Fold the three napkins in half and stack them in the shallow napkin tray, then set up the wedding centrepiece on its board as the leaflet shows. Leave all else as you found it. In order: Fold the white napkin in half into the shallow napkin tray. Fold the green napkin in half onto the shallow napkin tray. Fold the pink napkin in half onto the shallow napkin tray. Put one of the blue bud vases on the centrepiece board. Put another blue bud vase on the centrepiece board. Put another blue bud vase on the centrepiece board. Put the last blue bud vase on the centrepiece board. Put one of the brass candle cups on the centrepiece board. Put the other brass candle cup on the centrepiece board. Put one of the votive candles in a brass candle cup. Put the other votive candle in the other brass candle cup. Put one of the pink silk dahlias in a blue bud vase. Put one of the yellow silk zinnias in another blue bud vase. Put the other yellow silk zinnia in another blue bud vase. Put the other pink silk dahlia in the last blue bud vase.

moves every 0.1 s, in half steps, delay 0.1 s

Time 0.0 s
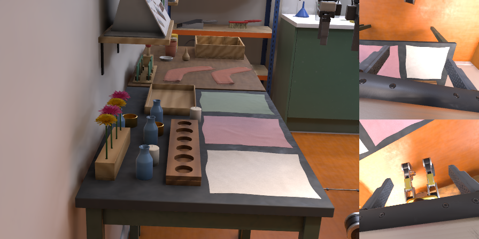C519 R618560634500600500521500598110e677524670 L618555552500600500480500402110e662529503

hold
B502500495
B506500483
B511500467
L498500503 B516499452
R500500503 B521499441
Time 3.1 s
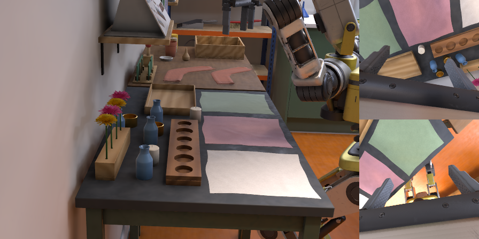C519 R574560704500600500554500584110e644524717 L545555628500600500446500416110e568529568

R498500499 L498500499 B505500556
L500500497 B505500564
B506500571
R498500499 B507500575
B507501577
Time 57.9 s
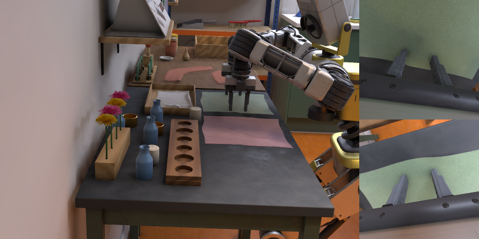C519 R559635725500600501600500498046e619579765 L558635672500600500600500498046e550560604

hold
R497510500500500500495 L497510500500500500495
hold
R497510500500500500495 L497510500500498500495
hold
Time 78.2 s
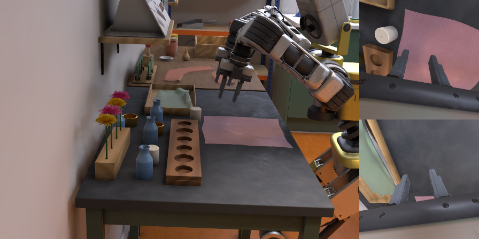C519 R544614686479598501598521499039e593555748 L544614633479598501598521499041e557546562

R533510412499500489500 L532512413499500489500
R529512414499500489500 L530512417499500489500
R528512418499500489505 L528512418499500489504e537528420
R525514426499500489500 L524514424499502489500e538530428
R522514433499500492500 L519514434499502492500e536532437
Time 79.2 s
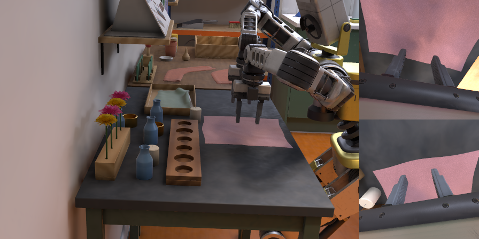C519 R558621650497600501600503498048e572548718 L557622596497600500600503498051e573561526

R505532484 L504532482500500497500
R503528487500500497500 L503528487500500497500
R502520491 L501518493
R500510497 L501510496
hold
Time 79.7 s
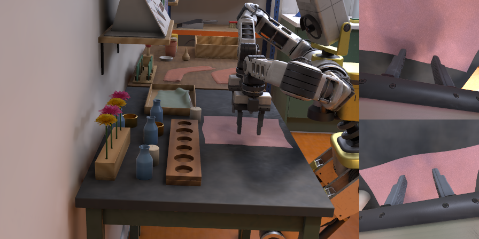C519 R559629646500600500600500498051e568551713 L558629593500600500600500498051e575566523

R500500500 L500500500501500498500
hold
L500500500500500500500
R500502500 L500502500
R500510500 L500510500
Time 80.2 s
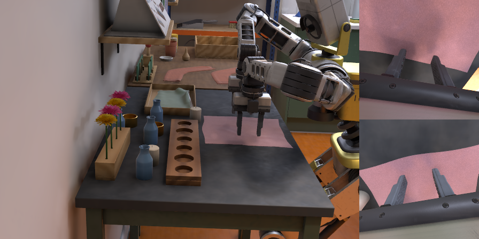C519 R559629645500600500600500498051e568551713 L558629592500600500600500498051e575567523

R500520500 L499518502
R500526500 L499524502
R500528500 L499526502
R500522500 L498522499
R500512500e499500494 L498514499
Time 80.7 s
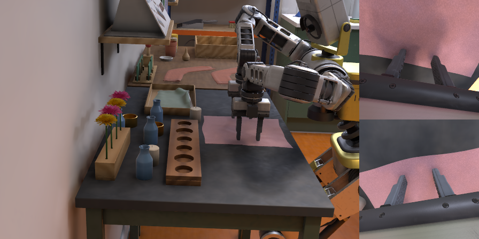C519 R559634645500600500600500498051e566554712 L557634593500600500600500498051e573568523

R500508500e501498496 L500508500
Re500500497 L500508500
R500508500
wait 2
R500508500500500500494 L500508500500500500495
hold
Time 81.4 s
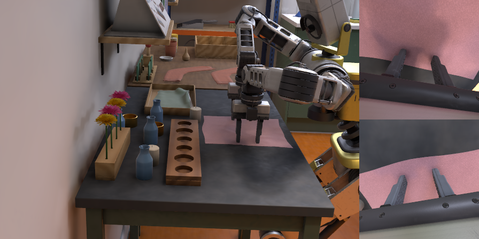C519 R559635645500600500600500498051e566553712 L557635592500600500600500498051e573569523

hold
hold
hold
hold
R497508500500500500495 L500508500502500501495
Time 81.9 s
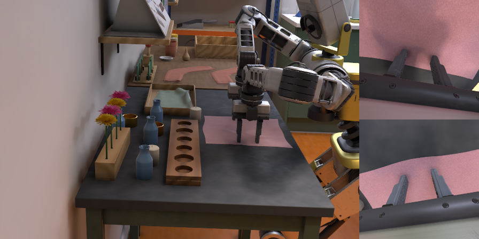C519 R559635645500600500600500498046e566553712 L558635592500600499600500498047e573569523

hold
L497508500
hold
R499508502500500500495 L497508500500500500495
hold
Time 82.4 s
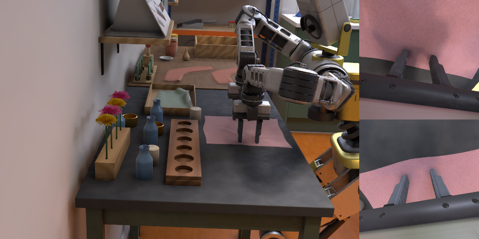C519 R559635645500600500600500498043e566553712 L558635592500600500600500498043e573569523

hold
hold
R499508502500500500494 L497508500502500501495
hold
hold
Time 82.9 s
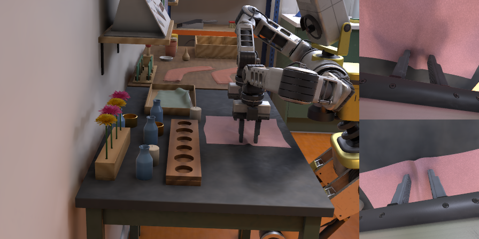C519 R559635645500600500600500498034e566553712 L558635592500600500600500498035e573569523

hold
R497508500500500500495 L497508500500498500494
hold
hold
hold
R499508502500500500495 L497508500502500501495
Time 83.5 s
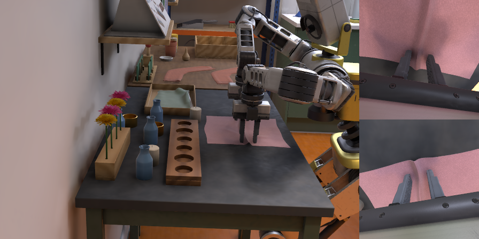C519 R559635645500600500600500498031e566554712 L558635592500600499600500498031e573569523

hold
R499508502500500500494 L497508500500500500494
hold
hold
hold
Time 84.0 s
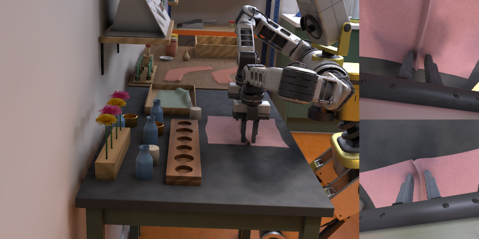C519 R559635645500600500600500498023e566553712 L558635593500600499600500498022e573569523

R497508500501500498495 L497508498502500501495
hold
R499508502500500500495 L498508499500500500495
hold
hold
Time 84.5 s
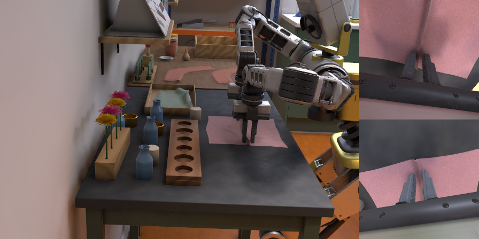C519 R559635645500600500600500498015e566554712 L558635593500600500600500498015e573569523

hold
R499508502501500498495 L497508500500500500493
hold
R500508500500500500497 L498508499
hold
hold
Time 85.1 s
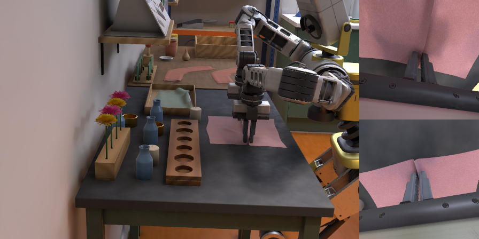C519 R559635645500600500600500498005e566554712 L558635593500600500600500498008e573569523

R499508502500500500495
hold
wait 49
R499504502 L498504499
R499500502 L498500499
R499492502 L500492500e504490498
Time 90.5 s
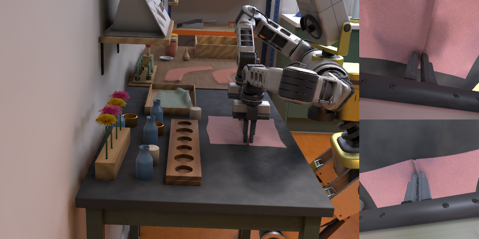C519 R559635645500600500600500498002e566553712 L558635592500600500600500498008e573569523

R499484502 L500484500500498500495
R498478499500498500500 L500478500
R498476499 L500476500
R500474500 L500474500
R500472500 L500472500
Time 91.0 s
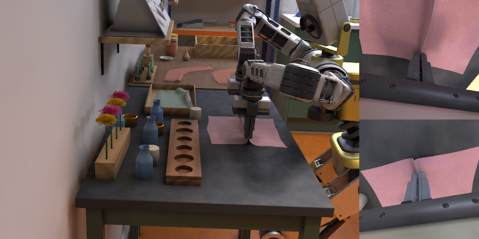C519 R558631645500600500600500499002e568552713 L557631592500600500600500499002e574567523

R500468500 L500466500
R500462500 L500464500
R500460500 L500460500
R500458500 L500458500
R500456500 L500456500
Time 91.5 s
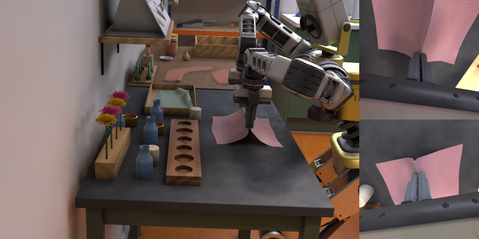C519 R559622645500600500600500499002e570549714 L558622592500600500600500499002e576564523

R500456500 L500456500e509478505
R500458500 L500458500
R500460500 L500460500
R500464500e514482498 L500464500
R499466502 L500466500
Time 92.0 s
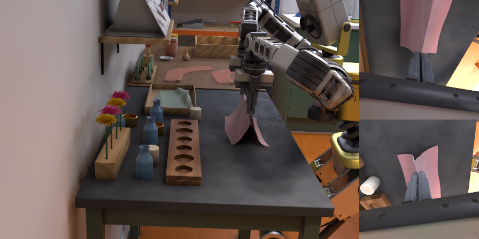C519 R559610645500600500600500499002e573545715 L558610592500600500600500499002e578560523

R497468508502500501500 L498470506500500503500
R493470515500500503500 L493472515
R487472526501500506500 L489472527501500506500
R483474538501500508500 L485472539500500510500
R479474547501500511500 L481474546499498512500
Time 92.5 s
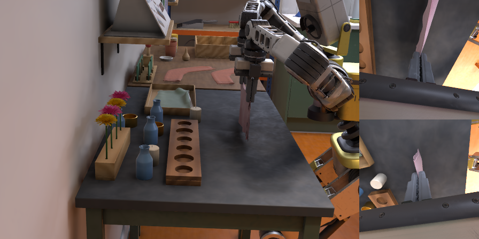C519 R557601649498600500600502499002e577542718 L556601595497600500600503499002e577555527

R478478551500498513500 L479478552501498511500e483460545
R478482554500498513500 L479482552501500511500
R478486554501500511500 L481486551500500513500
R481492554501500511500 L482492552500498513500
R484494553501500511500 L484494553501500511500
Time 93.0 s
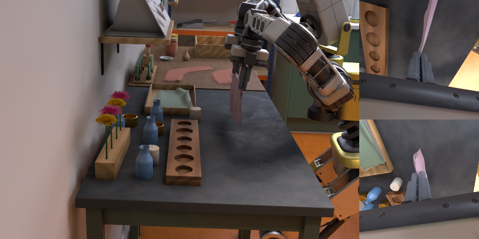C519 R551596662487599500599513500002e584543729 L551596609487599499599513500002e572546538

R486494557500500513500e534512544 L484494559501500511500
R485496562500500513500e537516547 L486496563500500513500
R487496566500500513500e539522548 L487496566502500514500
R487496569500500513500e541526548 L485496567502500514500
R487496569500500513500 L487496569502500514500
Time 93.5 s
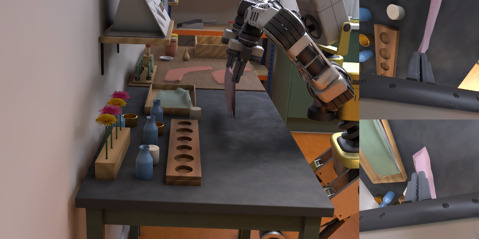C519 R547594678476597500597524500002e592548742 L547594625476597500597524500002e567539553

R484496569502500514500 L487496569500500513500
R485498567502500514500 L485498567500500513500
R484498566502500514500 L482498565500500516500e502482565
R482498562502500514500 L482498559500502516500e506484561
R480498555502500514500 L480498555500502516500
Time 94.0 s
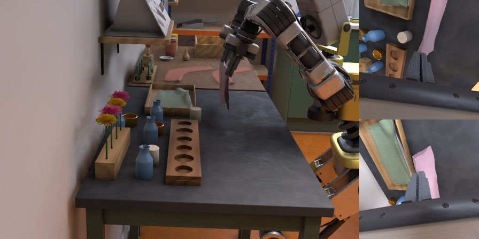C519 R543593696464593500593536500002e604557754 L543594643464593500593536500002e565534572

R476498547500500516500 L477498548500500516500
R474500543500502516500 L474498543500500516500
R470500535500502516500 L470500535502500517500
R466500527500500516500 L466502527502500517500
R462500523501500518500 L462500523501500518500
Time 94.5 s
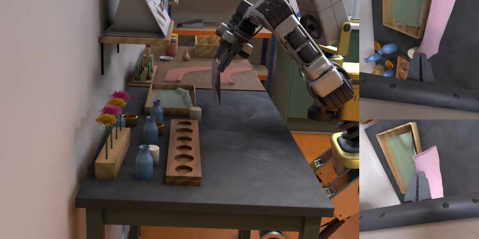C519 R536593709451587501587549500002e610564759 L536593656451587500587549500002e566533585

R459500524500500520500 L459498524501500518500
R457500522500500520500 L457500522500500520500
R453500521501500521500e506510505 L453500521501500521500
R451500520501500521500e505508504 L451500520501500521500
R450498519500500520500e500508503 L450500519500500520500
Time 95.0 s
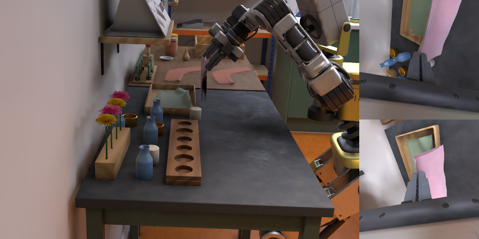C519 R525593715437577501577563500002e612568761 L525593662436577500577564500002e566534592

R451500517501500518500 L451500517501500518500
R452500516499500517500 L452502516500500516500
R453500511499500514500 L453502511500502513500
R451502510500500510500 L453502511500502510500
R449504506501500508500 L449502506500500510500
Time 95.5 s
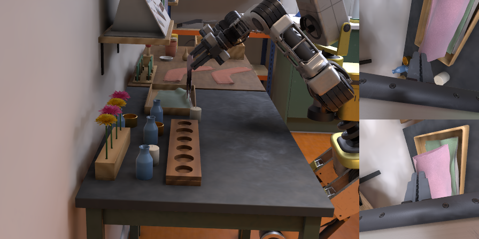C519 R512593719425566501566575500002e610570761 L511593666425566500566575500002e565537598

R448506505501500508500 L448506505501500508500
R446508504501500508500 L446508504501500508500e490514513
R445508502501500508500 L443508501499500507500
R444510500499500507500 L443508501499500507500
R444512500499500507500e465494483 L444512500501500506500
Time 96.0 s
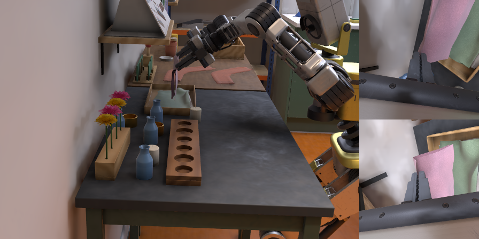C519 R497595720421561501561579501002e601569758 L497595667420560500560580500002e561541601

R447510499 L448512498501500506500
R453510499501500506500 L454510497501500506500
R461510498 L460510499501500506500
R468508498499500504500 L466508499
R477504497 L477506497
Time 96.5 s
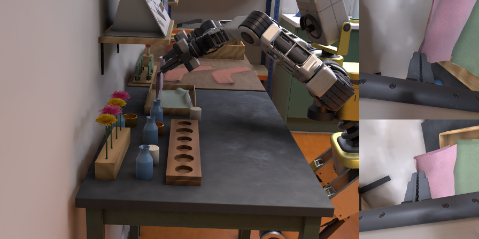C519 R484598720418557501557582500002e592569753 L484598667418557500557582501002e557548603

R486504499 L486502499
R493500499 L493502499500500503500
hold
hold
hold
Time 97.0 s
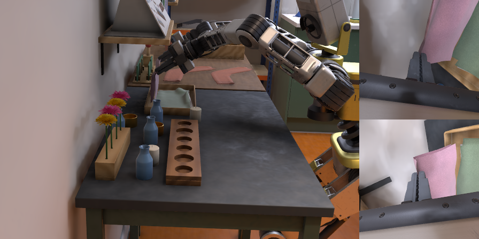C519 R480599720417556501556583500002e590569752 L480599667417555500555583501002e556550604

hold
hold
hold
hold
hold
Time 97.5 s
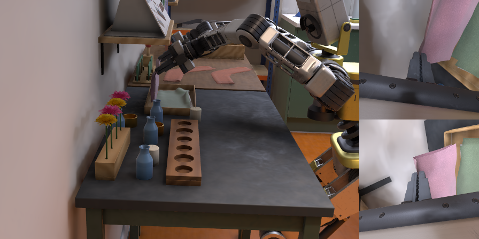C519 R480599720417556501556583500002e590569752 L480599667417555500555583500002e556550604

hold
hold
hold
R500504500 L502502501
R503508500 L503506500500500497500
R506512499500500497500 L506512499499500494500
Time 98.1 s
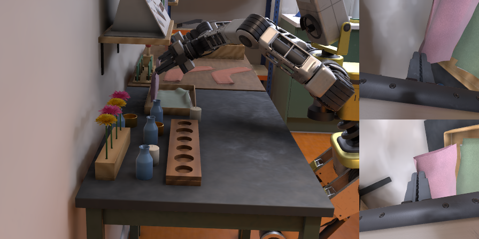C519 R480599720417556501556583500002e590569752 L480599667417555500555583501002e556550604

R507516501499500494500 L508514499499500494500
R510518500499500494500 L510516500499500494500
R510518500499500494500 L510518500499500494500
R513518500501500493500 L513518500499500494500
R517518501501500493500 L517520501501500493500
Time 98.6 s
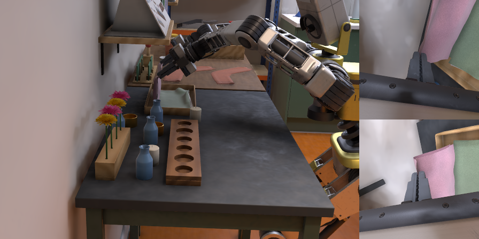C519 R483604720420560501560580500002e591570753 L482603667420560500560580500002e556550604

R521520499499500492500 L520520500501500493500
R523522500499500492500 L521520499499500492500
R523522500500500490500 L524522498500500490500
R523520500500500490500 L524522498500500490500
R521520499499500492500 L521520499499500492500
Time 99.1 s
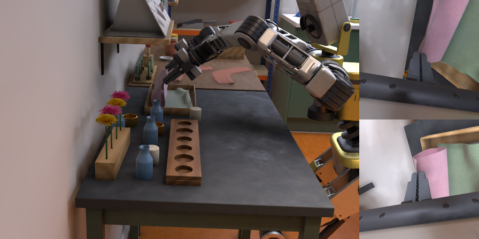C519 R488609720425566501566575500002e592571754 L488609667425566500566575500002e555551603

R523522500499500492500 L521520499499500492500
R523522500502500491500 L523522500500500490500
R523522500502500491500 L524522501502500491500
R523522500499500492500e508500503 L523522500501500493500
R523522500499500492500e508500503 L523522500499500492500
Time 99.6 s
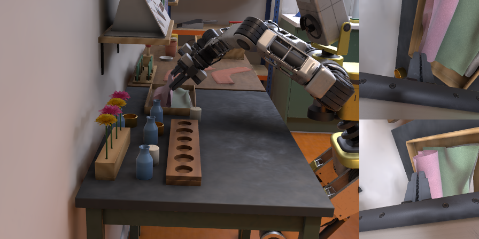C519 R494615720431572501572569500002e595572756 L494615666430571500571570500002e554551602

R523518500499500492500e509500505 L523520500499500492500
R521518499501500493500e508498503 L521518499501500493500
R521518499501500493500e509500505 L521520499501500493500
R521520499499500492500 L521520499499500492500
R522522502499500492500 L523520500499500492500
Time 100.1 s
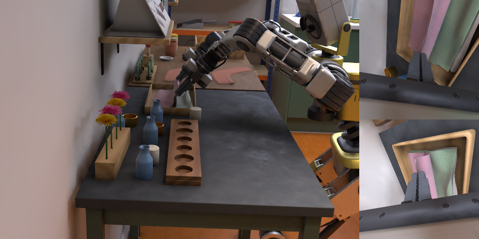C519 R500620719436577501577564500002e597572757 L500620666435576500576565500002e554552601

R523522500501500493500 L523520500501500493500
R518518499501500493500 L518518499501500493500
R516516500501500493500 L516516500501500493500e500498503
R513512500 L513512500499500494500e502498504
R510508500500500497500 L510508500
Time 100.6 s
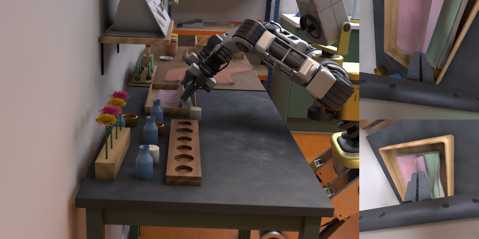C519 R505625719441581501581559500002e598573758 L505625666441580500580559500002e553553601

hold
hold
hold
R500498500500500500518 L500500500500500500518
R502498501502500501500
hold
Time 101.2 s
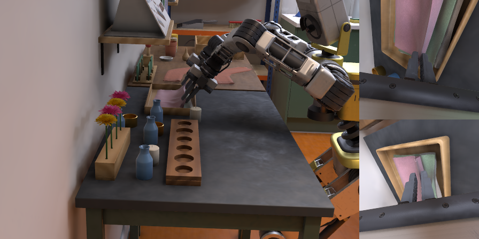C519 R506626720442581501581558500020e599573758 L506626666441581500581559500019e553553602

hold
hold
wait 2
R503494500 L504496501
R507488498 L510488500
R514480498 L514480501
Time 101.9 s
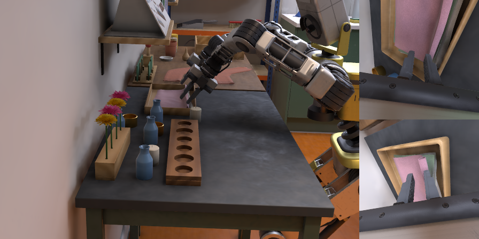C519 R507625720441581501581559500020e599573758 L506625666441581500581559500020e554553602

R517476498 L520476500
R518474499 L520474500
R520474500500500500505 L517474498503500500503
R524478501500500497500 L512478494503498500500
R526482503501500496508 L509482492504494501503
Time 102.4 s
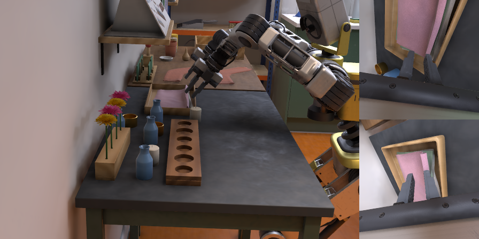C519 R511619719441581501581559500021e603573760 L511619666441581501581559500023e556549600

R529484502499500494500 L507484488510488500500
R532484505499500492505 L504484482514484501504
R536482506499500489500 L503484477517480501500
R538484507500500487505 L503486474520476500503
R539484508500500487500 L501486470523474500500
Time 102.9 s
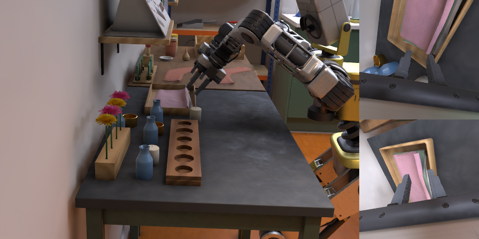C519 R520614720446584501584554500034e608572761 L513614662440580502579559516030e557545595

R539486508498500486505 L497486468523472500503
R539490508498500486500 L497488468523470500500
R539492508501500486505 L496490466523470500503
R538494507500500487500 L496492466523472500500
R533494506500502487504 L495496468523474500503e506490469
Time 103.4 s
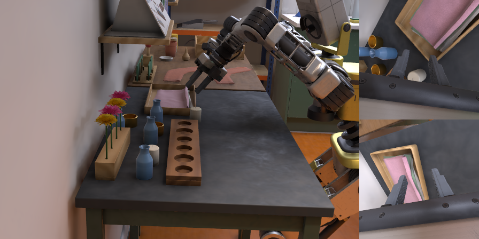C519 R530611723457590500590543500049e613573763 L513611654439579503571552548039e557542586

R532498505499502489500 L492500471522476502500
R532500505500500490504 L488502470520478500503
R532502505500500490500 L483504469521478499500
R533502503500500490504 L477508467523476500504
R533500503500500490500e516498502 L472510465523474500500
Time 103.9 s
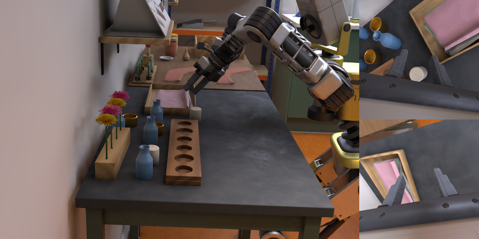C519 R539610724466594500594534499057e616574763 L510611646438578506557540572045e558541577

R533500503500500490504 L467512464523474500503
R533500503500500490500 L464512464526476500500
R532502505499500492503 L463514463526476500503
R530502503499500492500 L463514466523476500500
R530502503500500490504 L462514468522476502503
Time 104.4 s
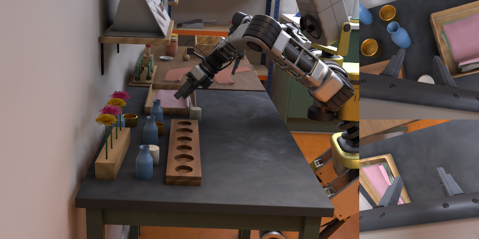C519 R548610725474597500597526499068e620575764 L501614636436576509537521590055e556546567

R526500503502500491500 L462514470520478500500
R524500501501500493504 L467514471517482501503
R520500500499500494500 L472510478514484501500e497512485
R516500502498500496504 L478508483513486500503e499508489
R512500501500500497500 L483506486510490500500e499506492
